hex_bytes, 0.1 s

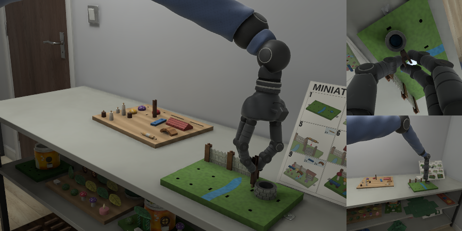R 213 383 843, -10 99 -11, -96 -12 -24, 0, tips 0 -13 176, 15 15 179, -15 2 175. Base. Camera 475, 1 30 95, 100 -2 0

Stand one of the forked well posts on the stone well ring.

7FA80981C800800800FFD800800800800800800800800800800800800
